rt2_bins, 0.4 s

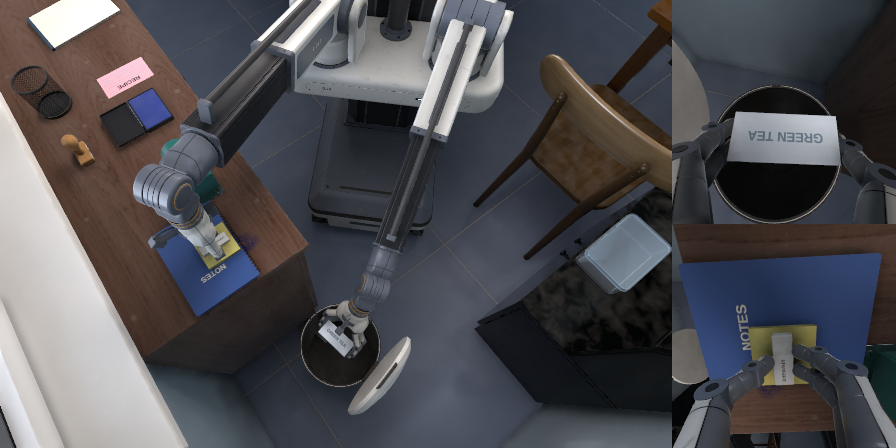R 659 -319 842, -1 0 -100, -70 -71 0, 18, tips 0 -19 145, 12 16 147, -12 16 147. L 767 -45 443, 46 -31 -84, -56 -83 0, 96, tips 0 57 145, 12 -55 146, -12 -55 147. Camera 893 -18 1633, -37 -6 -93, -15 99 -1

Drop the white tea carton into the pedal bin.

0 129 129 128 128 128 128 195 128 122 128 128 136 128 128 136 128 128 128 128 128 128 128 39 128 134 128 128 121 128 128 122 128
